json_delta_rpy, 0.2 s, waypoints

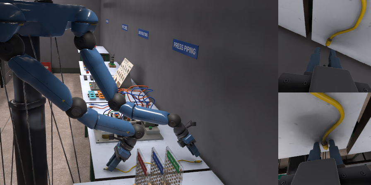R 363 92 818, -40 -40 -83, 71 -71 0, 24. L 686 416 860, 53 29 -80, -73 64 -25, 24. Base. Camera 1037 -836 1559, -48 83 -29, 85 52 7

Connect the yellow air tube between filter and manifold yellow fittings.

{"right": {"position": {"x": 0.0, "y": -1.2, "z": -0.3}, "rotation": {"roll": -0.1, "pitch": 0.1, "yaw": 0.0}, "grip": 0.00}, "left": {"position": {"x": 0.0, "y": 0.0, "z": -0.1}, "rotation": {"roll": 0.0, "pitch": 0.1, "yaw": 0.0}}, "base": {"forward": -0.1, "left": 0.0, "turn_left": 0.0}}
